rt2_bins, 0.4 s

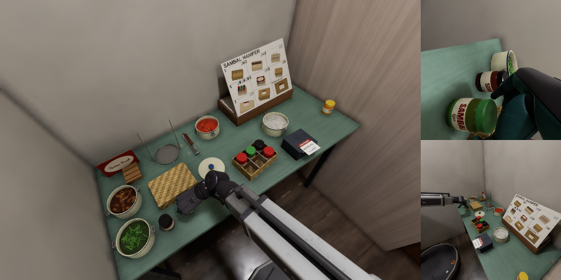R 655 38 70, 54 0 -84, 1 100 0, 40, tips 15 7 122, 15 88 122, 6 36 86, -8 31 78, -18 32 70. Base. Camera 320 120 847, 49 -40 -77, -72 -68 -11

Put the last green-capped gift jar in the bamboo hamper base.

0 128 128 128 128 128 128 181 128 136 128 128 121 128 128 128 128 128 128 128 128 128 128 128 128 128
